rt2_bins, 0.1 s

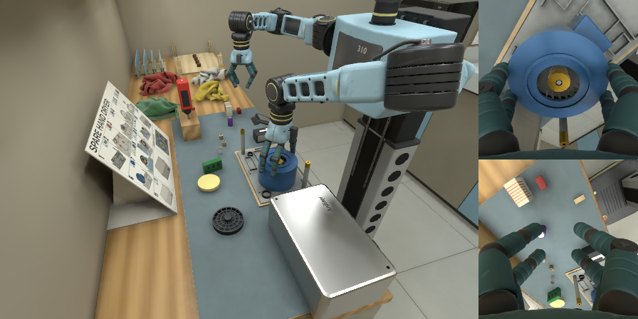R 375 -306 1042, -1 0 -100, -86 51 1, 34, tips 19 -25 130, 19 25 131, -19 25 131, -19 -25 131. L 389 106 961, 0 1 -100, -78 -63 0, 106, tips 18 61 132, 19 -62 131, -19 -60 132, -19 62 132. Base. Camera 655 659 1440, -20 -76 -62, -96 28 -3

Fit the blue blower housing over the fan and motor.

0 128 128 128 128 128 128 177 128 128 128 128 128 128 128 128 128 128 128 128 128 128 128 128 128 128 48 128 128 128 128 128 128 128 128 128 128 128 128 128 128 128
